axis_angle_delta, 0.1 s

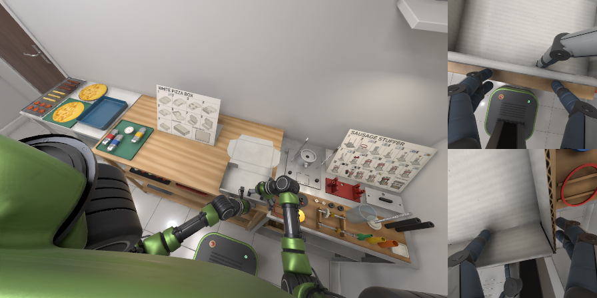R 390 -76 860, -17 1 -99, -17 -98 2, 107, tips 0 -62 146, 12 62 147, -12 62 146. L 358 13 863, 44 2 -90, 11 -99 3, 97, tips 0 58 146, 12 -56 146, -12 -57 147. Base. Camera 97 23 1737, 52 17 -84, 32 -95 0

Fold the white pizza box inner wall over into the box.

right position: -0.1 -0.1 0.3; rotation: -0.89 0.46 0.01 2.0; gripper: 8.9; thumb: 0.0 0.8 0.2; index: 0.0 0.0 0.0; middle: 0.0 0.0 0.0
left position: 0.2 -0.1 0.1; rotation: -0.08 -0.34 0.94 0.6; gripper: 9.9; thumb: 0.0 0.1 0.0; index: 0.0 0.0 0.0; middle: 0.0 -0.1 0.0
base: 0.0 0.0 0.0
